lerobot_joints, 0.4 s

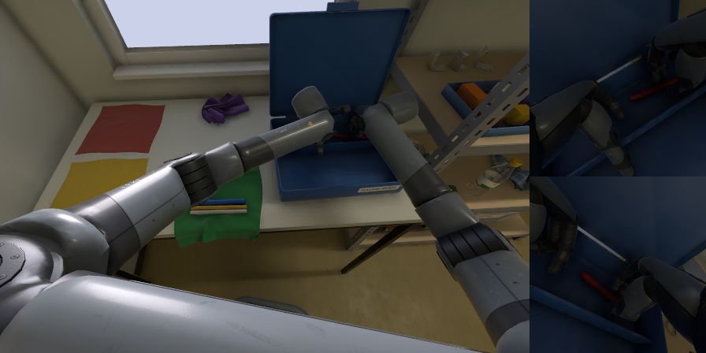R joints 38 27 -30 72 29 -57 21, 725 -195 836, 3 2 -100, 99 17 4, 22, tips 17 27 123, 25 66 124, 6 66 125, -13 40 67. L joints 54 7 -52 59 29 -62 71, 683 -79 828, -12 -31 -94, -97 -14 17, 54, tips 9 28 114, 24 -50 122, 6 -36 73, -12 -33 67. Torso joints 654. Base. Head 10 56. Camera 120 12 1397, 55 10 -83, 17 -99 0
{"right_j1.pos": 37.9, "right_j2.pos": 27.2, "right_j3.pos": -29.8, "right_j4.pos": 72.4, "right_j5.pos": 29.1, "right_j6.pos": -57.0, "right_j7.pos": 21.1, "right_grip.pos": 23, "right_thumb_x.pos": 16.9, "right_thumb_y.pos": 27.3, "right_thumb_z.pos": 123.3, "right_index_x.pos": 25.3, "right_index_y.pos": 66.0, "right_index_z.pos": 124.3, "right_middle_x.pos": 5.6, "right_middle_y.pos": 66.3, "right_middle_z.pos": 124.7, "right_ring_x.pos": -13.1, "right_ring_y.pos": 40.4, "right_ring_z.pos": 66.9, "left_j1.pos": 53.8, "left_j2.pos": 7.3, "left_j3.pos": -51.9, "left_j4.pos": 58.7, "left_j5.pos": 28.6, "left_j6.pos": -62.1, "left_j7.pos": 70.8, "left_grip.pos": 57, "left_thumb_x.pos": 9.3, "left_thumb_y.pos": 28.2, "left_thumb_z.pos": 113.7, "left_index_x.pos": 23.8, "left_index_y.pos": -49.5, "left_index_z.pos": 121.6, "left_middle_x.pos": 5.6, "left_middle_y.pos": -36.0, "left_middle_z.pos": 73.1, "left_ring_x.pos": -12.4, "left_ring_y.pos": -32.9, "left_ring_z.pos": 67.4, "t1.pos": 654.0, "forward.pos": 0.0, "left.pos": 0.0, "turn_left.pos": 0.0, "pan.pos": 9.9, "tilt.pos": 56.0}

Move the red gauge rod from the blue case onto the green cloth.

{"right_j1.pos": 37.9, "right_j2.pos": 27.1, "right_j3.pos": -29.9, "right_j4.pos": 71.9, "right_j5.pos": 29.0, "right_j6.pos": -56.5, "right_j7.pos": 21.0, "right_grip.pos": 24, "right_thumb_x.pos": 17.0, "right_thumb_y.pos": 27.3, "right_thumb_z.pos": 123.3, "right_index_x.pos": 25.3, "right_index_y.pos": 67.1, "right_index_z.pos": 124.6, "right_middle_x.pos": 5.6, "right_middle_y.pos": 66.5, "right_middle_z.pos": 124.8, "right_ring_x.pos": -13.2, "right_ring_y.pos": 39.7, "right_ring_z.pos": 66.5, "left_j1.pos": 53.9, "left_j2.pos": 7.3, "left_j3.pos": -51.9, "left_j4.pos": 58.6, "left_j5.pos": 28.6, "left_j6.pos": -62.0, "left_j7.pos": 70.8, "left_grip.pos": 56, "left_thumb_x.pos": 9.3, "left_thumb_y.pos": 29.0, "left_thumb_z.pos": 113.5, "left_index_x.pos": 23.7, "left_index_y.pos": -49.8, "left_index_z.pos": 122.5, "left_middle_x.pos": 5.6, "left_middle_y.pos": -36.0, "left_middle_z.pos": 73.3, "left_ring_x.pos": -12.6, "left_ring_y.pos": -33.6, "left_ring_z.pos": 66.5, "t1.pos": 654.0, "forward.pos": 0.0, "left.pos": 0.0, "turn_left.pos": 0.0, "pan.pos": 9.9, "tilt.pos": 56.1}
